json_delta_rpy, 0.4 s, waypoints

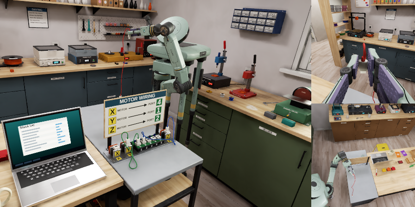R 554 -53 556, 8 -98 -20, -100 -8 -1, 17. Base. Camera 1693 912 704, -78 -50 -38, -57 82 9

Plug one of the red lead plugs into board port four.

{"arm": {"position": {"x": -79.3, "y": 18.3, "z": 15.7}, "rotation": {"roll": -1.0, "pitch": -0.1, "yaw": -0.6}, "grip": 0.00}, "base": {"forward": 0.1, "left": 0.1, "turn_left": 0.0}}
